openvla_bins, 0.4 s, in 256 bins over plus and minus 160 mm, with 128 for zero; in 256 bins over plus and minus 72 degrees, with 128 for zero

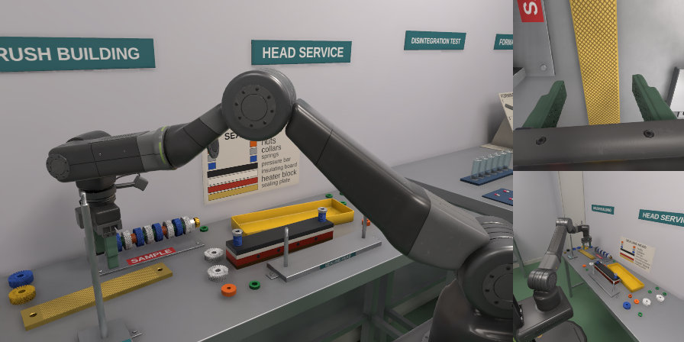R -318 176 810, 0 95 31, 61 24 -76, 72. Base. Camera 1283, 0 -95 -30

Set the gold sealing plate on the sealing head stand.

126 136 128 128 128 128 167 128 128 128
